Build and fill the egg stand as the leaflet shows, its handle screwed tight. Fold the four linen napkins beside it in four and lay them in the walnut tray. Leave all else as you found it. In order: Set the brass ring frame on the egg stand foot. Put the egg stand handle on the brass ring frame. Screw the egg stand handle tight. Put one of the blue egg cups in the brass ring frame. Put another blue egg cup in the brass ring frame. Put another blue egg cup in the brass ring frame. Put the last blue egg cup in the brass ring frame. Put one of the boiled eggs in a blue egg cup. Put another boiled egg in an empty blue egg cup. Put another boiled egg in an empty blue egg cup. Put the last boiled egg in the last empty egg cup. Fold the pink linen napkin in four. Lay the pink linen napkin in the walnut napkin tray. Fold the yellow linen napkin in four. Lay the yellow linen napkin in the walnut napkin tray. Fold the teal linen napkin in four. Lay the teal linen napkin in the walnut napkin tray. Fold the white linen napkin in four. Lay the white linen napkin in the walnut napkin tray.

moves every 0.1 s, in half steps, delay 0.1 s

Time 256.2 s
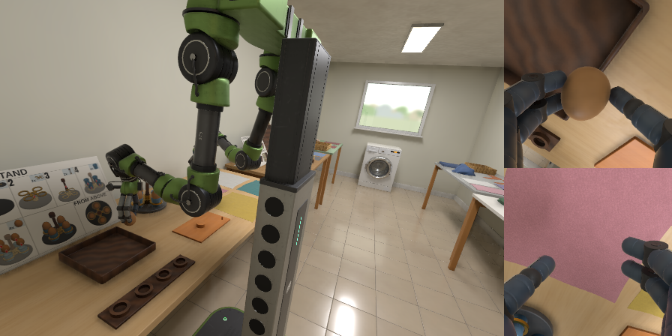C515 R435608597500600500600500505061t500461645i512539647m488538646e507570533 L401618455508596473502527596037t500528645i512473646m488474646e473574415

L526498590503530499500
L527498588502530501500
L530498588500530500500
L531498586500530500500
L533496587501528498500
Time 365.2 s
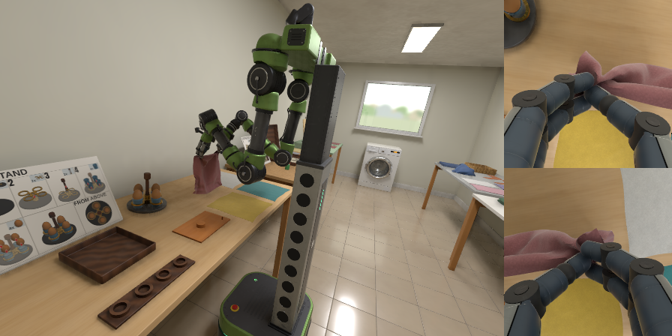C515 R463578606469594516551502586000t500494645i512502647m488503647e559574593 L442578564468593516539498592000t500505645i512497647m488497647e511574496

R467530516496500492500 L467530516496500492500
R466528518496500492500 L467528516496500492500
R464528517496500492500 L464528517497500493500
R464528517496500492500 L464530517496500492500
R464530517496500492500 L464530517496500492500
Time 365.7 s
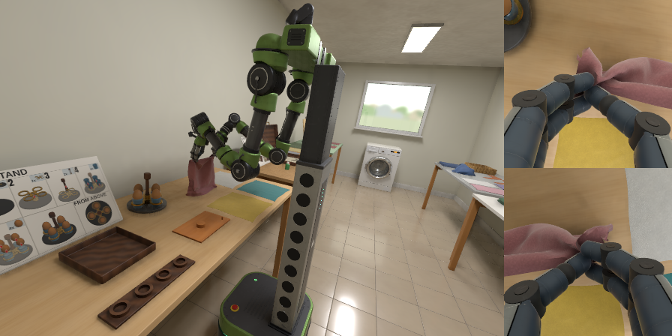C515 R456584609475596512551502586000t500494645i512502647m488503647e552573595 L435584568474596513539498592000t500505645i512497647m488497647e505573501

R464530517496500492500 L466530515496500492500
R467532516497500491500 L466530515497500493500
R467532516498500492500 L467532516497500491500
R467532516497500493500 L467532516497500491500
R467532516496500492500 L467532516497500491500
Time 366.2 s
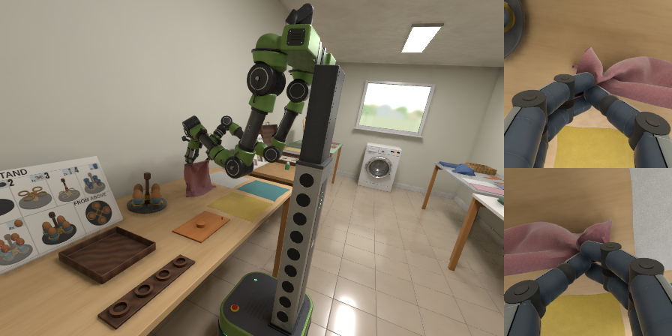C515 R448591613481598510551501586000t500494645i512502647m488503647e544571598 L427592572481598509539499592000t500505645i512497647m488497647e498571505

R467532516496500492500 L467532516496500492500
R468532515496500492500 L467532516496500492500
R468532515496500492500 L468534515496500492500
R468534515496500492500 L468534515496500492500
R467534516496500492500 L468534515496500492500
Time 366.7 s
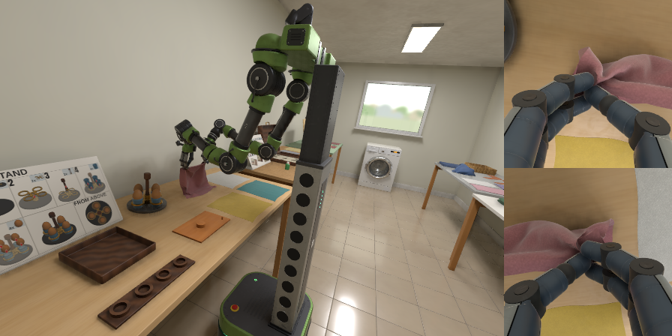C515 R441599617487599506551501586000t500494645i512502647m488503647e537568601 L420599576487599506539499592000t500505645i512497647m488497647e490569510

R467534516496500492500 L468534515496500492500
R468532515497500491500 L468532515497500493500
R471530514497500493500 L471532514497500493500
R474528514497500493500 L472528513497500493500
R478524512497500493500 L478524512497500493500
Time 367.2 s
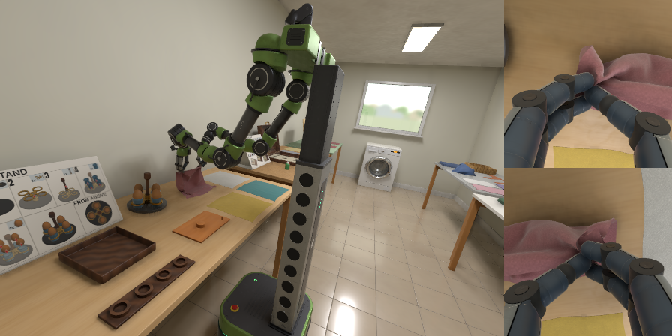C515 R434606620493600503551501586000t500494645i512502647m488503647e528564605 L413607579493600503539500592000t500505645i512497647m488497647e483565514

R483518508 L483518508
R489514505498500496500 L488512507498500496500
R495508504 L493508503
hold
R500500500
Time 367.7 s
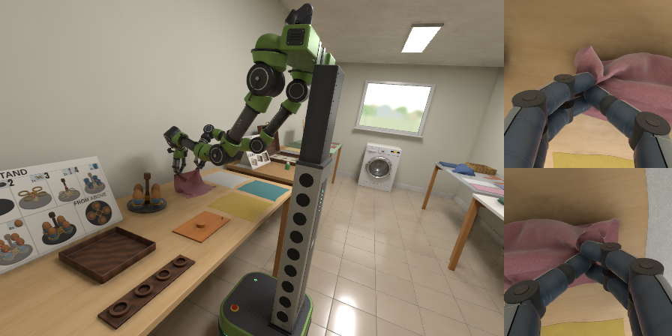C515 R431610622497600501551500586000t500494645i512502647m488503647e523562607 L410610581497600501539500592000t500505645i512497647m488497647e478562517

hold
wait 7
R503496499 L506496499
R507492497502500501500 L507492497502500501500
R511486495502500504500 L512486493502500504500
R517478492503500507500 L516480491504498505500
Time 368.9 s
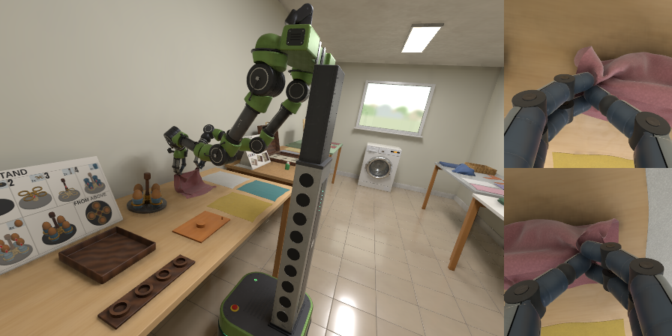C515 R431610622497600502551500586000t500494645i512502647m488503647e523562607 L410610581496600501539500592000t500505645i512497647m488497647e478562517

R523472491504500508500 L522470488504498508500
R528464487503500509500 L528464487503498509500
R533460486505502511500 L533458484505500511500
R537456484505502513500 L537456481505500513500
R540454484507502512500 L538454480507498514500
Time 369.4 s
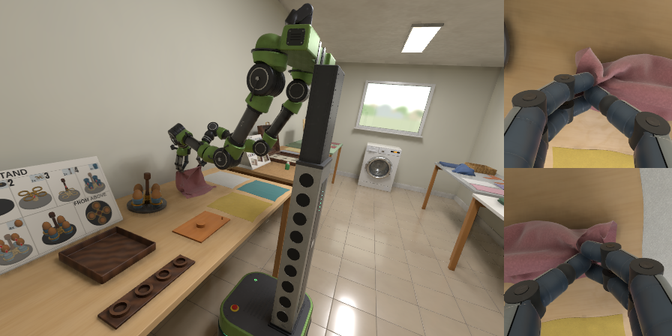C515 R435604620491599504551501586000t500494645i512502647m488503647e529565604 L414604578491599504538500592000t500505645i512497647m488497647e484566514

R539452481507502514500 L539454481507498514500
R541454479505502513500 L541454479507498512500
R543456479505500513500 L542456480507500512500
R543458479507500512500 L543458479507500512500
R546460478507500512500 L546460478505500513500
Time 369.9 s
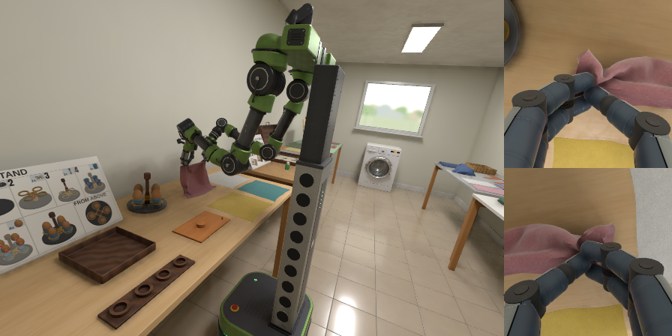C515 R443594616481598509552502585000t500494645i512502647m488503647e540570600 L422595574481598510537498593000t500505645i512497647m488497647e494570508

R546462478507500512500 L546460478505500513500
R548462479505500513500 L547462476505500513500
R546460478507500514500 L546460478505500513500
R543458479507500514500 L542458480505500513500
R537452481507500512500 L536452483507500512500
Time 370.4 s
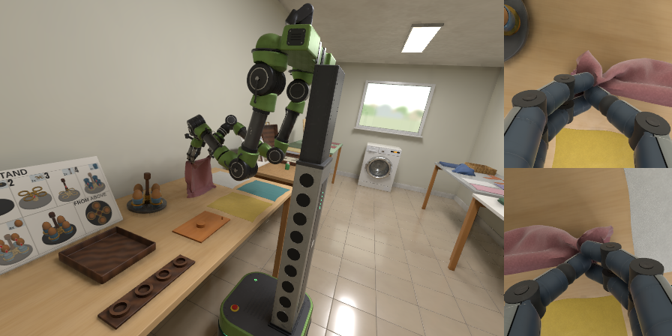C515 R452586612472595514552503585000t500494645i512502647m488503647e551572596 L431586570472595514538498593000t500505645i512497647m488497647e504573502

R529448486505500511500 L529448486505500511500
R522444488504500508500 L523444487504500508500
R520444492 L518442491503500507500
R517444492502500504500 L517444492
R513448495502500504500 L513448495502500504500
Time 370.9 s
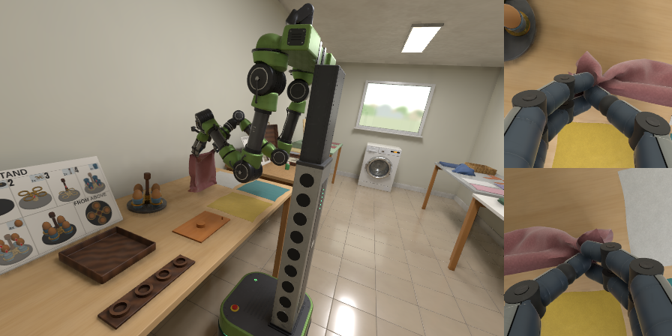C515 R458575609465592518552503585000t500494645i512502647m488503647e555573594 L437575567465592518538497593000t500505645i512497647m488497647e508573499

R509456497 L509456497
R507464497501500503500 L507464497502500504500
R504474498 L504474498
R501482498 L503482499
R501490498502500501500 L501490498
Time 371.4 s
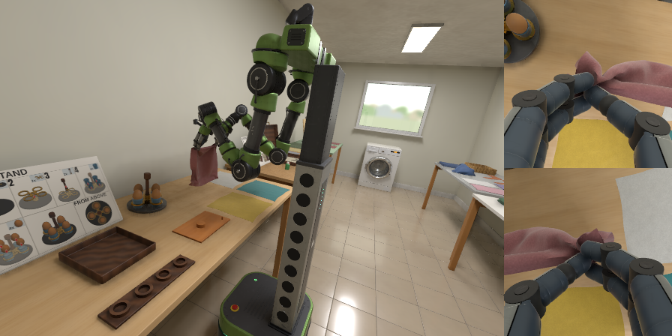C515 R459566608463591519552504586000t500494645i512502647m488503647e552573595 L438566566462591519538496592000t500505645i512497647m488497647e505573501

hold
R503498499
hold
hold
hold
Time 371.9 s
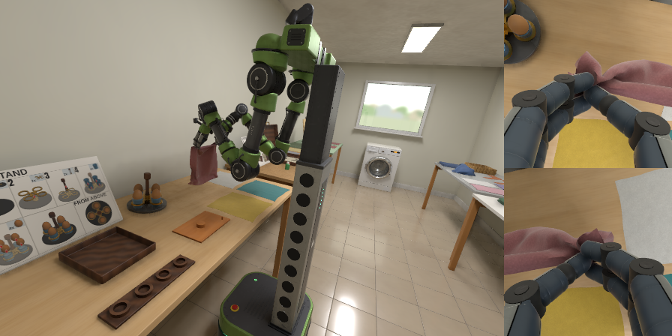C515 R459565608462591519552503586000t500494645i512502647m488503647e551573595 L438565566462591519538496592000t500505645i512497647m488497647e505573501

hold
hold
hold
hold
hold
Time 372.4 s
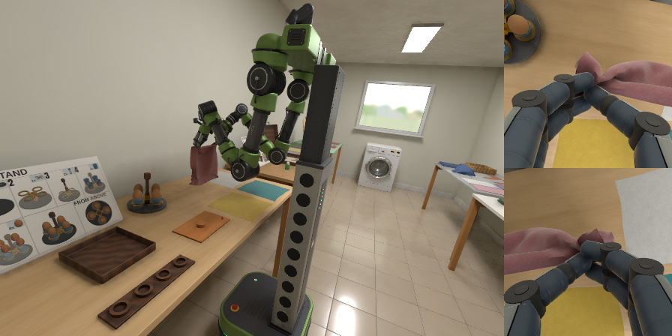C515 R459565608462591519552503586000t500494645i512502647m488503647e551573595 L438565566462591519538496592000t500505645i512497647m488497647e505573501

R499498502 L499498502
R493498503 L495498504
R486498507 L486498507
R478498512 L478500512
R467498516 L466500515
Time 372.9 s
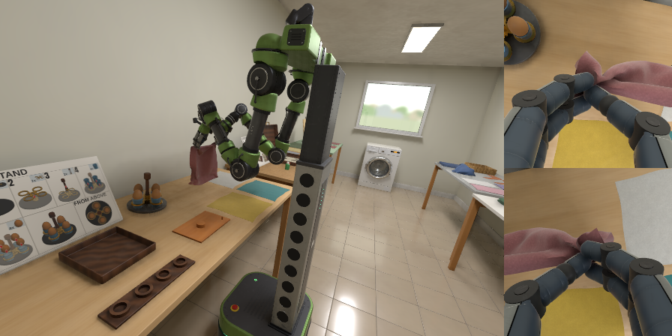C515 R458565608462591519552503586000t500494645i512502647m488503647e550572596 L437565567462591519538496592000t500505645i512497647m488497647e504573502

R458500520 L458498520
R449498526 L450498524
R443498527 L443498527
R441498530 L442498529
R439498529 L439498529
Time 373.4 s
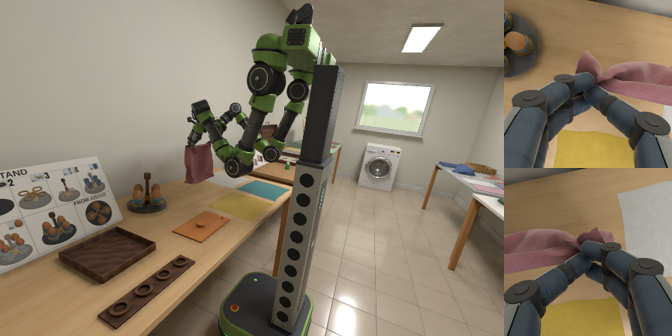C515 R449565613463591519552503586000t500494645i512502647m488503647e542570598 L428565571463591519538496592000t500505645i512497647m488497647e496571507

R441498530 L439498529
R441498527 L439498529
R439498529 L441498530
R439498529 L442498529
R441498530 L442498529
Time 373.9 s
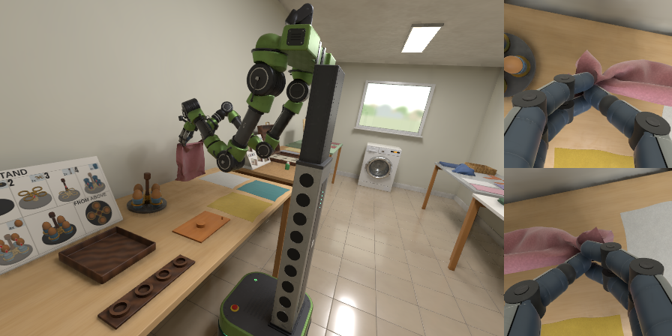C515 R435565620463591519552503586000t500494645i512502647m488503647e532566602 L415565578463591519538496592000t500505645i512497647m488497647e486567513

R442500529 L439500529
R442504529 L439504529
R441506527 L441506527
R441510527 L441510527
R442514529 L443514527
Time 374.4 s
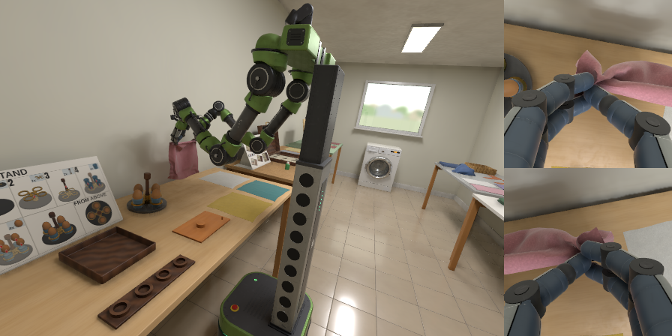C515 R422566626463591519552503586000t500494645i512502647m488503647e522561606 L401566585463591519538496592000t500505645i512497647m488497647e477562518

R448522527 L446522526
R456530523500500500500 L456530523
R474542514498500496500 L474544514497500498500
R496554502497498493500 L496554502494502494500
R514558493495498489500 L514560493493502488500
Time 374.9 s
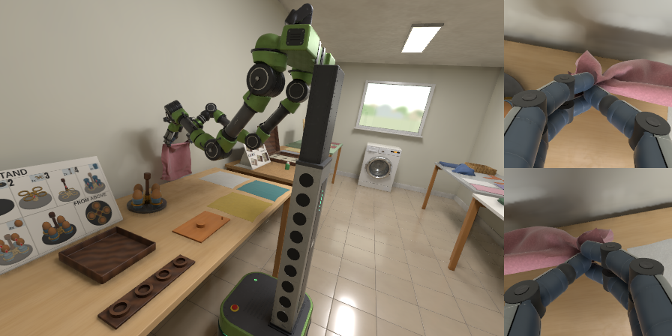C515 R411572632464591519552503586000t500494645i512502647m488503647e516556609 L390572590463591519538497593000t500505645i512497647m488497647e471557521

R526558486495496489500 L528558487493504488500
R537554481495498487500 L536552483493502488500
R543550479496498488500 L543548479493502488500
R547544476496498488500 L547544476495502489500
R549542477495498489500 L550542476495502489500
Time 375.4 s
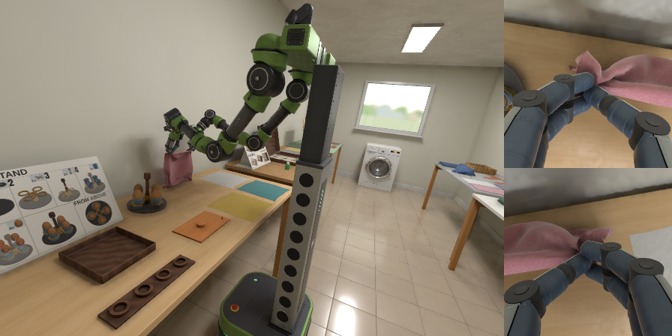C515 R416584629471595515550502586000t500494645i512502647m488503647e519559608 L395584588471595514539498592000t500505645i512497647m488497647e474560520

R550542476495498489500 L550542476494502491500
R552542477495498489500 L550542476494502491500
R549542477495498489500 L550544476494502491500
R549544477497498491500 L547544476495502489500
R547544476497498491500 L547544476497502491500
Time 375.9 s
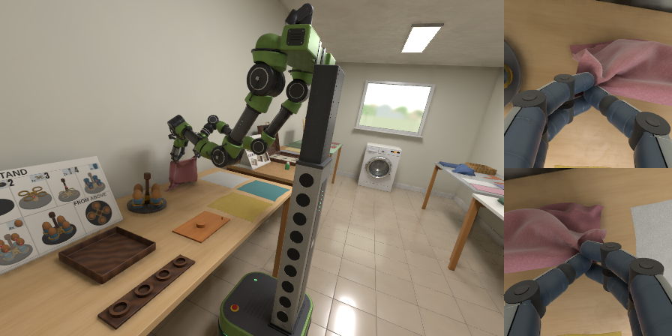C515 R427593624478597511549501587000t500494645i512502647m488503647e526563605 L406593582478597511541499591000t500505645i512497647m488497647e481564515

R547544476496498492500 L547544476497502491500
R547544476496498492500 L547544476496502492500
R549544477496498492500 L547544476496502492500
R549544477497498491500 L549544477496502492500
R549544477496498492500 L549544477496502492500
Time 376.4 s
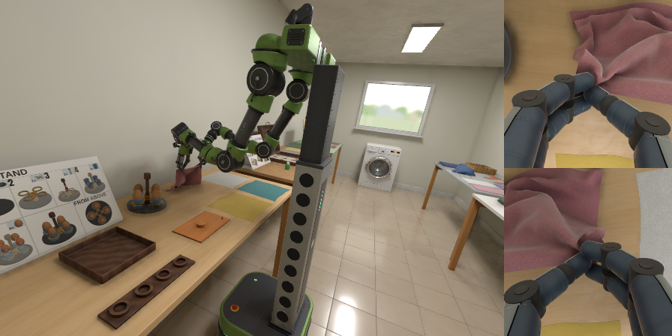C515 R436603619484598508548501588000t500494645i512502647m488503647e534567602 L415603577484598508542499591000t500505645i512497647m488497647e488568511

R547544476497498493500 L550544476496502492500
R550544476497498493500 L547544476496502492500
R549542477498498492500 L548544475496502492500
R549544477497498491500 L547544476496502492500
R549544477496498492500 L547542476496502492500
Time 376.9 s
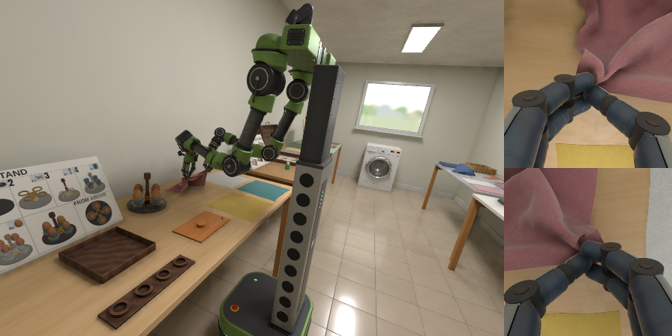C515 R446612614489599505547500588000t500494645i512502647m488503647e542570599 L426613572490599505543500590000t500505645i512497647m488497647e495570507

R548544475496498492500 L549542477496502492500
R550544476497498493500 L550542476
R550542476497498493500 L551544474498500496500
R550542476 L551542474498500496500
R550542476498500496500 L550542476499500494500
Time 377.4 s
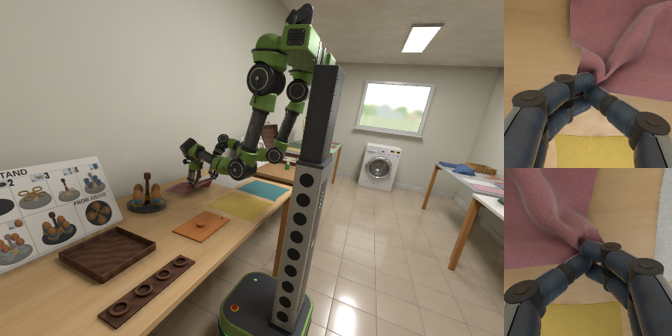C515 R457622609495600503546500589000t500494645i512502647m488503647e550572597 L436622567494600502544500590000t500505645i512497648m488497647e503573502

R550542476498500496500 L550542476497502493500
R549542477496500495500 L550542476
R546540478497498493500 L546540478496502495500
R543536479 L543536479
R538530482 L536530483498500496500
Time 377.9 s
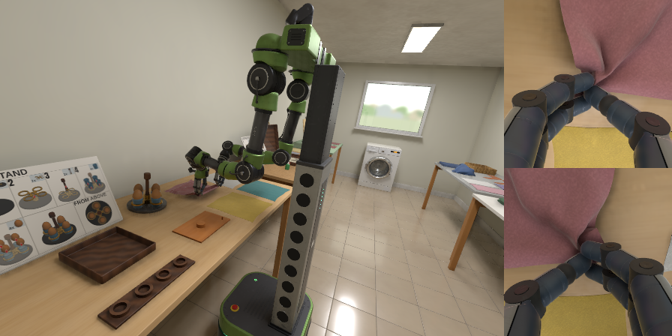C515 R467631604498600501545500589000t500494645i512502647m488503647e558574594 L446631562498600501545500589000t500505645i512497648m488497647e510574497

R532524485498500499500 L530524484
R522516488 L522516488
R514510493 L516512491
R508504496
hold
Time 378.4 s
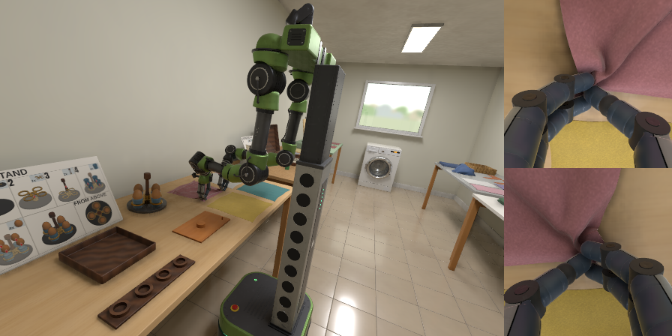C515 R473636601500600500545500589000t500494645i512502647m488503647e563574592 L452636559500600500545500589000t500505645i512497648m488497647e514574494

R503500499
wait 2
R503500499
R501502498 L503502499
R501506498 L503504499
R501508498 L503508499
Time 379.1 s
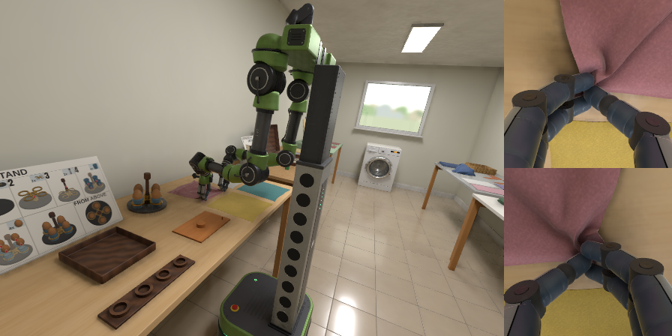C515 R473637601500600500545500589000t500494645i512502647m488503647e564574592 L452637559500600500545500589000t500505645i512497648m488497647e515574494

R503508499 L501506498
R502506501m500480489 L501504498t500476486i500521489
R503504502t500514492i500490494m500489494 L499502497t500486492i500512493m500510494
R504502505t500495499i500509499m500508499 L499502494t500505498i500492499m500492499
R506502506t500484500i500515500m500519500 L497502491t500515500i500486499m500485500
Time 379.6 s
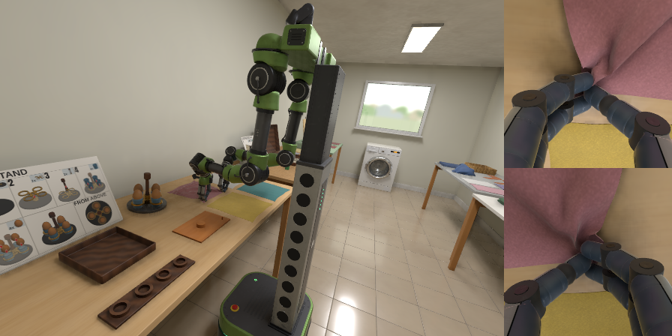C515 R473638601500600500545500589000t500494645i512503647m488503647e563574592 L452638559500600500545500589000t500505645i512496647m488497647e515574494

R506500509t500481501i500522500m500517499 L497502491t500518501i500479500m500479500
R506500509t500482501i500522500m500519500 L497500491t500519502i500480500m500482501
R506500509t500486501i500519500 L498500492i500483500m500486501
R506500509t500490501i500514500m500505501 L498500492t500509500i500488499m500491500
R504500508 L498500492i500497500m500494500
